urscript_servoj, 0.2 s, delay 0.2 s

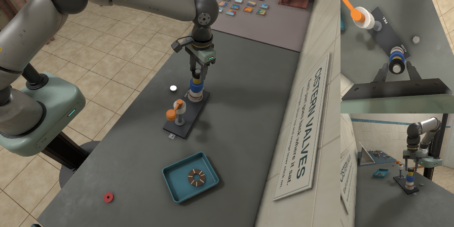R joints -63 58 -47 60 39 76 143, 536 446 158, 0 0 -100, -87 50 0, 51. Torso joints 526. Camera 712 -33 646, -30 46 -83, 87 49 -4
servoj([-1.1022, 1.0078, -0.8162, 1.0484, 0.6848, 1.3343, 2.4917])
rq_move(136)
set_torso([0.526])

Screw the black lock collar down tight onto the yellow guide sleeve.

servoj([-1.0510, 0.9654, -0.6819, 1.0502, 0.5670, 1.2957, 1.7158])
